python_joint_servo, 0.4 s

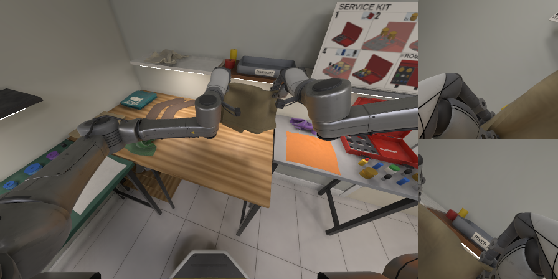R joints 105 84 -118 137 1 -63 117, 639 -252 356, 64 1 -77, 77 0 64, 3, tips 16 38 135, 26 56 136, 7 57 138, -11 55 132. L joints 69 31 -70 108 -20 -74 89, 710 -71 356, 82 -20 -53, -51 14 -85, 3, tips 17 -39 135, 26 -57 137, 8 -58 138, -11 -54 133. Torso joints 684. Base. Head 0 45. Camera 137 -2 605, 70 0 -71, 0 -100 0
right.servo_j([1.837, 1.473, -2.051, 2.391, 0.021, -1.102, 2.037])
right.gripper.move(0.003)
right.move_thumb(0.016, 0.038, 0.135)
right.move_index(0.026, 0.056, 0.136)
right.move_middle(0.007, 0.057, 0.138)
right.move_ring(-0.011, 0.055, 0.132)
left.servo_j([1.209, 0.533, -1.224, 1.877, -0.346, -1.286, 1.549])
left.gripper.move(0.003)
left.move_thumb(0.017, -0.039, 0.135)
left.move_index(0.026, -0.057, 0.137)
left.move_middle(0.008, -0.058, 0.138)
left.move_ring(-0.011, -0.054, 0.133)
torso.move(0.684)
base.move(0.000, 0.000, 0.000)
head.move(-0.001, 0.786)

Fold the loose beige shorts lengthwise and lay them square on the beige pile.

right.servo_j([1.916, 1.500, -2.040, 2.396, 0.113, -1.071, 1.980])
right.gripper.move(0.000)
right.move_thumb(0.023, 0.084, 0.110)
right.move_index(0.017, 0.027, 0.121)
right.move_middle(0.005, 0.038, 0.127)
right.move_ring(-0.011, 0.052, 0.131)
left.servo_j([1.256, 0.544, -1.190, 1.898, -0.280, -1.302, 1.512])
left.gripper.move(0.000)
left.move_thumb(0.023, -0.085, 0.110)
left.move_index(0.018, -0.027, 0.122)
left.move_middle(0.005, -0.038, 0.127)
left.move_ring(-0.011, -0.052, 0.132)
torso.move(0.654)
head.move(0.000, 0.787)
